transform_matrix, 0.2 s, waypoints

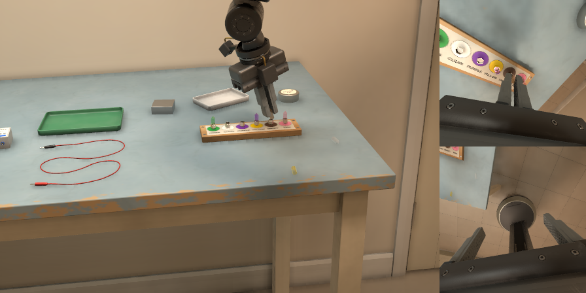R 385 -37 320, 0 0 -100, 0 -100 0, 110. L 646 173 50, -4 -27 -96, -13 -95 27, 7. Camera -238 920 489, 75 -52 -41, -58 -81 -3
right matrix: 1.000 0.000 -0.001 0.385 0.000 -1.000 0.000 -0.037 -0.001 0.000 -1.000 0.320; gripper: 0.110
left matrix: 0.990 -0.133 -0.036 0.646 -0.138 -0.953 -0.271 0.173 0.002 0.273 -0.962 0.050; gripper: 0.007

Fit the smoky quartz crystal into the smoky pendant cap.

right matrix: 1.000 0.000 -0.001 0.385 0.000 -1.000 0.000 -0.036 -0.001 0.000 -1.000 0.320
left matrix: 0.990 -0.134 -0.036 0.646 -0.139 -0.953 -0.271 0.175 0.002 0.273 -0.962 0.046; gripper: 0.000
